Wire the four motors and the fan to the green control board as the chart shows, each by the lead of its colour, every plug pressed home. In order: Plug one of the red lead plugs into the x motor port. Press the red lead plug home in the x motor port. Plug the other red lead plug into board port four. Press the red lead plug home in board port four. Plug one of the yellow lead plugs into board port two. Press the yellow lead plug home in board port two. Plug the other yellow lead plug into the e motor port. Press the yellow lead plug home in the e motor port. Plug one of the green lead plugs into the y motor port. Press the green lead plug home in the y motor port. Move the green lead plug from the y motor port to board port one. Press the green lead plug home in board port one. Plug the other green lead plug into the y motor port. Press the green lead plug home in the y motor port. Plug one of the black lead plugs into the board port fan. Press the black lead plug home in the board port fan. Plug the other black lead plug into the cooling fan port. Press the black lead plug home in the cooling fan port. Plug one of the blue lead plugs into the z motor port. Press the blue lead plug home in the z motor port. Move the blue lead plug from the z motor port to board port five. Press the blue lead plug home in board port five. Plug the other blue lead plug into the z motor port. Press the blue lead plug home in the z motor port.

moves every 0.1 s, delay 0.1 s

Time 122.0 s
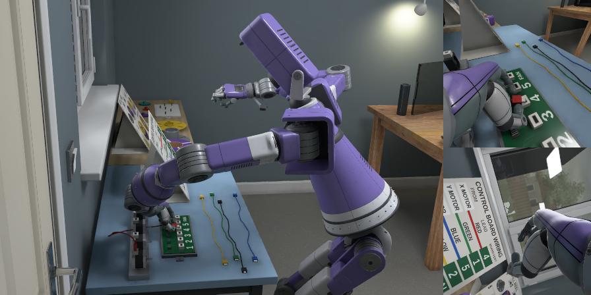C519 R496628760429559539430452447013t517527606i517567608m507543575r490540566e618595748 L464706631552585501502500400012t517472607i518434608m507456574r490460566e484624570

Li500505500
Li501505500
Li500503500
Lt500500498i500503498
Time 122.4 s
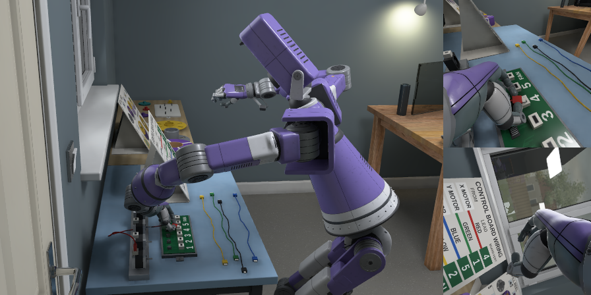C519 R496628760429559539430452447013t517527606i517567608m507543575r490540566e618595748 L464706631552585501502500400006t517469607i518440609m507456574r490460566e484624570

Lt501496497i501505496m500500497r500500497
Lt501492496i502508495
Lt501490496i502509496m500500497r500500497
Lt500491496m500500497r500500497
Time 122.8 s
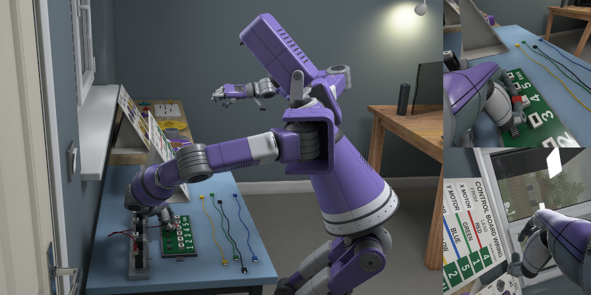C519 R496628760429559539430452447013t517527606i517567608m507543575r490540566e618595748 L464706631552585501502500400005t518468606i519441607m507456571r490460563e484624570

Li501510496m500500497
Li501510495m500500497r500500497
L500497500m500500497r500499497
L500494500
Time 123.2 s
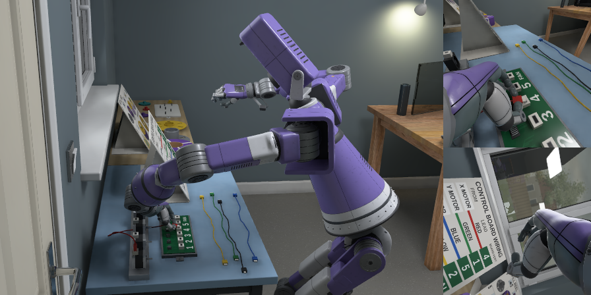C519 R496628760429559539430452447013t517527606i517567608m507543575r490540566e618595748 L464706631552585501502500400005t518468607i518441608m507456567r490460560e484624570

L500491500m500500497r500499498
L500488500
L500484500m500499497r500499498e502494491
L500484500
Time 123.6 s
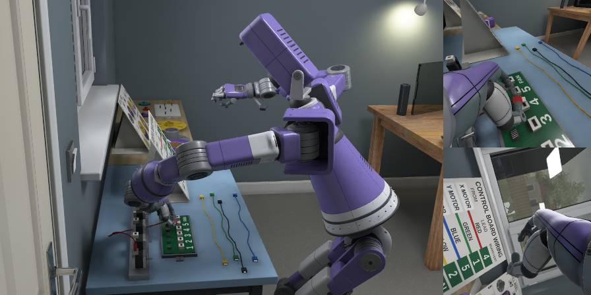C519 R496628760429559539430452447013t517527606i517567608m507543575r490540566e618595748 L464702631552585501502500400005t518468607i518441608m507456564r490459557e484621569

L500490500
L500496500
hold
hold
L500497501505498503500
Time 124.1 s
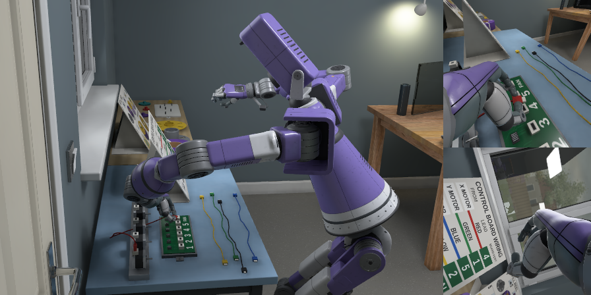C519 R496628760429559539430452447013t517527606i517567608m507543575r490540566e618595748 L464698631552585501502500400005t518468607i518441608m507455563r490458556e484620567

L499495502510496506500
L499494502513494509500
R499501498 L500493502514493510500
R493505490500498499500 L500492503514493512500
